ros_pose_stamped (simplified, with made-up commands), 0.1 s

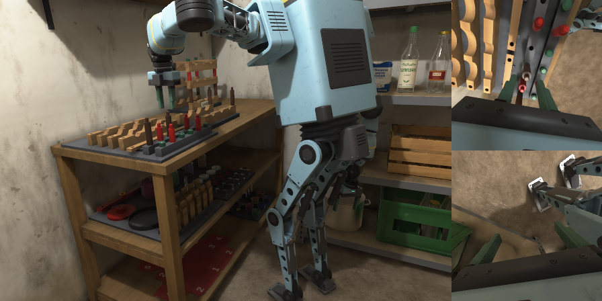R -26 -262 396, 6 14 -99, 30 94 15, 110. L 216 537 999, 0 0 -100, -88 -48 0, 41. Base. Camera -788 950 1172, 79 -52 -32, -56 -83 -4
right_pose: {position: {x: -0.0262, y: -0.2619, z: 0.3963}, orientation: {x: 0.156, y: 0.985, z: 0.072, w: 0.018}}
right_gripper: {position: 0.1100}
left_pose: {position: {x: 0.2159, y: 0.5371, z: 0.9993}, orientation: {x: -0.859, y: 0.512, z: -0.001, w: 0.002}}
left_gripper: {position: 0.0407}
base: {forward: 0.0000, left: 0.0000, turn_left: 0.000}

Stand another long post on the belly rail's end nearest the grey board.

left_pose: {position: {x: 0.2164, y: 0.5374, z: 0.9900}, orientation: {x: -0.859, y: 0.512, z: -0.001, w: 0.002}}
